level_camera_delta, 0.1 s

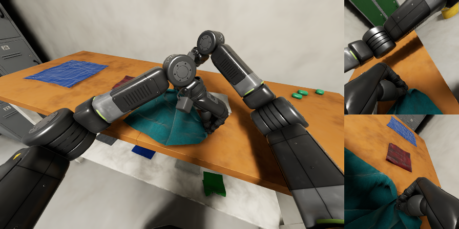R 37 287 493, 0 100 0, -83 0 56, 0, tips 14 41 125, 20 52 126, 3 46 125, -12 46 122, -28 49 109. L 137 302 251, 8 100 -1, -99 8 11, 0, tips 12 -42 125, 22 -49 125, 3 -53 126, -13 -46 122, -27 -49 109. Head -10 30. Camera 1212, 3 69 72, 100 -4 0

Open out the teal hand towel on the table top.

R500500500t502513494i500496497m501505499r499511501l499509501 L500500500500500500501t505488494i499500499m501498498r500493500l497490501 E499500
